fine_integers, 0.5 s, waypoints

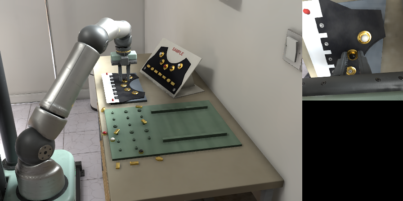R 379 511 32, 0 0 -100, 100 -1 0, 22. Camera 213 -959 671, 17 87 -45, 98 -19 0
37883,51095,3184,22243,22116,27,2180

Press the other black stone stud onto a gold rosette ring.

37940,50407,5898,22228,22116,36,2179
